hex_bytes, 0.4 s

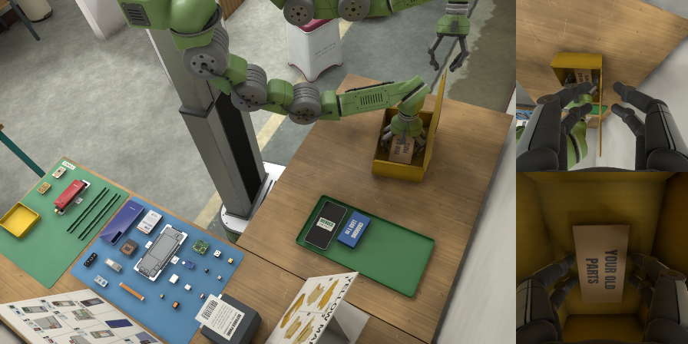R 294 1109 844, 0 100 0, -95 0 33, 80, tips 18 -47 147, 18 49 147, -18 49 147, -18 -47 147. L 429 910 990, -16 86 -48, 95 0 -32, 29, tips 19 23 147, 18 -23 147, -18 -22 147, -18 23 147. Base. Camera 1128, -14 80 58, 98 17 0

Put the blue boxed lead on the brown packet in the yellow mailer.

86580846480080080061C8008008008007D47FF8007D38008008297FE803805803800800800C41800800800800800800800800800800800800800800800
